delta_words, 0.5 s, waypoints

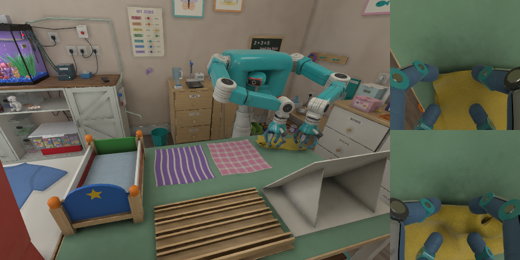R 425 516 779, -1 100 0, -65 -1 76, 41, tips 0 -27 123, 27 0 123, 0 27 123, -27 0 123. L 581 513 770, 0 100 0, -75 0 -66, 48, tips 0 31 123, 30 0 123, 0 -31 124, -30 0 123. Base. Camera 546, 1 50 87, 100 -3 0

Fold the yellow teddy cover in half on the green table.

R down 20 tipaway 0 open 1t500500500i500500500m500500500r500500500 L down 23 tipaway 0t500500500i501500500m500499500r499500500
